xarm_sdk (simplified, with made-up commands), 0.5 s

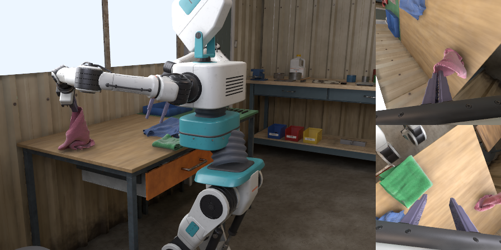R 395 -83 941, 22 26 -94, 67 66 34, 61. L 624 209 1014, 45 -61 -66, -38 54 -75, 3. Base. Camera -670 1351 1303, 51 -83 -22, -85 -52 0
right.set_servo_cartesian([394.9, -83.1, 941.0, 160.2, -1.7, 135.3])
right.set_gripper_position(407)
left.set_servo_cartesian([623.5, 208.7, 1013.8, -131.1, 0.7, -144.1])
left.set_gripper_position(22)
base.move(0.0, 0.0, 0.0)

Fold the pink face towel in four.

right.set_servo_cartesian([394.8, -83.1, 941.0, 160.2, -1.7, 135.3])
left.set_servo_cartesian([553.6, 197.7, 1087.8, -140.0, 0.2, -144.5])
left.set_gripper_position(35)
